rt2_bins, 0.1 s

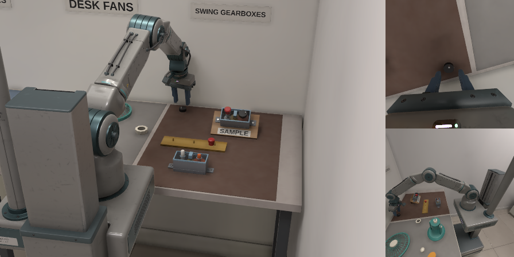R 755 -103 46, 18 -4 -98, 29 96 1, 43. Base. Camera -931 -413 856, 87 14 -48, 16 -99 0

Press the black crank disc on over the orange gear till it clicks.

0 128 128 123 127 128 129 156 128 128 128
